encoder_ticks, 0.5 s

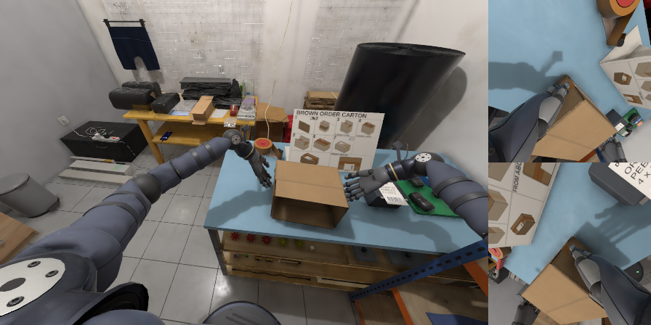R joints 68 42 -67 58 119 -78 90, 628 -198 948, -8 99 -11, 11 -10 -99, 29, tips 56 104 74, 27 141 100, 4 154 102, -18 145 97, -40 122 85. L joints 56 31 -54 82 91 -65 127, 609 22 948, 10 -99 -11, -9 -12 99, 30, tips 56 -104 74, 27 -143 96, 4 -153 102, -17 -143 100, -40 -122 85. Torso joints 683. Base. Head 17 43. Camera 129 24 1400, 70 22 -68, 30 -96 0
2817,2528,1281,2711,3398,1157,3067,29,56,104,74,27,141,100,4,154,102,-18,145,97,-40,122,85,2680,2402,1429,2982,3078,1310,3492,30,56,-104,74,27,-143,96,4,-153,102,-17,-143,100,-40,-122,85,683,0,0,2048,2244,2537

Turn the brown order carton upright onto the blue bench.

2672,2650,1350,2933,3384,1395,2928,29,56,104,75,27,144,96,4,153,102,-18,144,98,-40,122,85,2584,2481,1400,3163,2884,1518,3485,30,56,-104,74,27,-143,97,4,-153,102,-17,-146,97,-40,-123,85,683,0,0,2048,2243,2536
